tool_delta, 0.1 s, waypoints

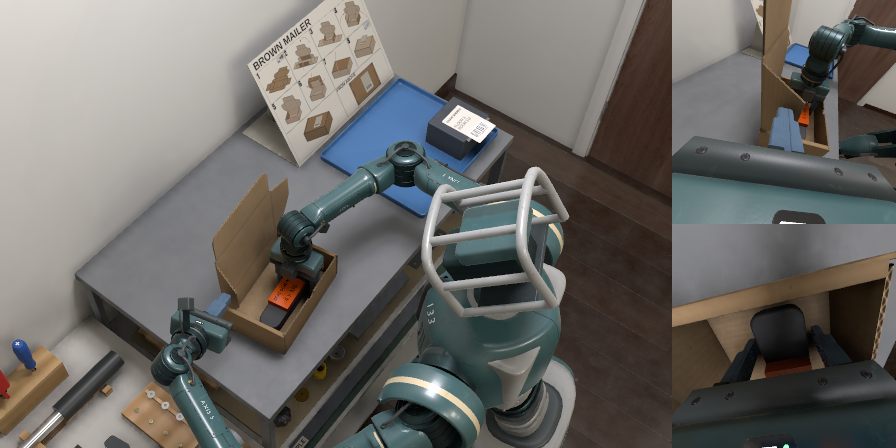R -60 1651 1058, 0 100 0, 88 0 -47, 74. L -201 1485 907, 36 34 87, 92 2 -39, 0. Base. Camera 1666, 1 80 60, 100 -2 0

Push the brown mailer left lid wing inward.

R500500503500500500499 L497506500500500500501 B500500500
